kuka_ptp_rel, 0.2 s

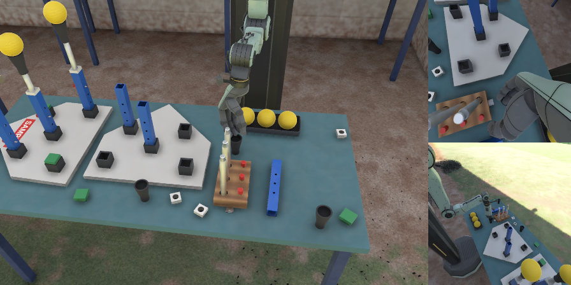R joints 2 -7 116 -3 -101 134, 483 -15 146, 56 36 -75, -49 -58 -65, 56, tips 19 19 149, 27 93 150, 5 94 149, -16 94 145. Torso joints 711. Base. Camera 1377 113 991, -69 -16 -71, -19 98 -3

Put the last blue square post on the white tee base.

PTP_REL {A1 -9.29, A2 -0.14, A3 -1.45, A4 -8.27, A5 1.43, A6 1.57}
GRIP(55.9)
